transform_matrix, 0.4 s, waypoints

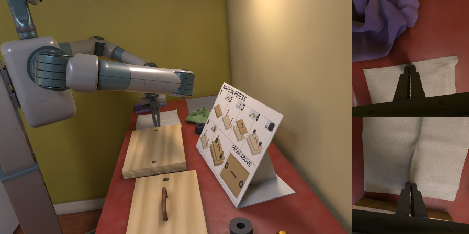R 516 47 13, 0 0 -100, 88 -48 0, 5. L 628 248 13, 0 0 -100, 88 -48 0, 4. Base. Camera -57 -1135 565, 47 81 -36, 83 -54 -14
right matrix: 0.481 0.877 -0.004 0.516 0.877 -0.481 0.002 0.047 0.000 -0.004 -1.000 0.013; gripper: 0.005
left matrix: 0.483 0.876 0.000 0.628 0.876 -0.483 -0.002 0.248 -0.001 0.001 -1.000 0.013; gripper: 0.004
base: 0.000 0.000 0.000

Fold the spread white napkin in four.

right matrix: 0.480 0.877 -0.005 0.516 0.877 -0.480 0.002 0.048 0.000 -0.006 -1.000 0.010; gripper: 0.000
left matrix: 0.483 0.876 -0.002 0.626 0.876 -0.483 -0.003 0.248 -0.003 0.000 -1.000 0.010; gripper: 0.000
